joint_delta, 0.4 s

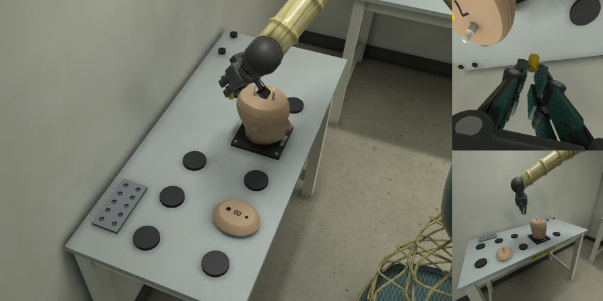R joints 130 17 50 104 88 74 -62, 802 -68 1058, 47 -38 -80, 64 77 1, 13. Torso joints 600. Base. Camera 483 945 1932, 21 -65 -73, -95 -31 0

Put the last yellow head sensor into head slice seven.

R548564459576537555594487
